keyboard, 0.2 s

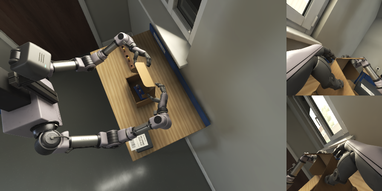R 28 1012 425, -64 26 72, 67 -27 69, 69, tips 15 4 124, 24 88 125, 5 89 125, -14 88 121, -36 87 110. L -44 1012 604, 4 26 -97, -96 27 3, 69, tips 14 -5 124, 24 -89 125, 5 -88 125, -14 -88 122, -37 -88 109. Base. Camera 2026, -3 93 36, 100 3 0

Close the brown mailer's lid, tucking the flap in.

R> a7 r1 w8 q5 l1 x1 L> d1 r1 s10 i1 e5 x1 thumb 0 -1 1 index 0 1 1
